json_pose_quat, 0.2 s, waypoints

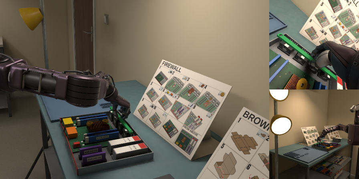R 409 -427 59, 2 4 -100, 75 -66 -1, 11, tips 12 28 105, 20 51 105, 5 51 106, -9 36 47, -18 35 43. Base. Camera -485 -886 554, 86 38 -34, 42 -91 4
{"arm": {"position": [0.409, -0.427, 0.059], "rotation": [0.016, -0.911, -0.412, -0.018], "gripper": 0.011, "thumb": [0.012, 0.028, 0.105], "index": [0.020, 0.051, 0.105], "middle": [0.005, 0.051, 0.106], "ring": [-0.009, 0.036, 0.047], "little": [-0.018, 0.035, 0.043]}, "base": [0.000, 0.000, 0.000]}

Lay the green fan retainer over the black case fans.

{"arm": {"position": [0.405, -0.424, 0.083], "gripper": 0.017, "thumb": [0.012, 0.026, 0.105], "index": [0.020, 0.054, 0.105], "middle": [0.005, 0.053, 0.106], "ring": [-0.009, 0.036, 0.048], "little": [-0.018, 0.035, 0.044]}}
